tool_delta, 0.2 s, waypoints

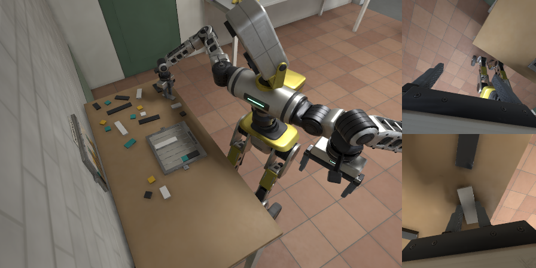R -251 955 1160, 0 100 0, 55 0 83, 29. L 302 598 342, 0 100 0, -72 0 69, 110. Base. Camera 975, -4 75 66, 100 5 0

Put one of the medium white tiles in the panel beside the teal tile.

R500500494500500500490
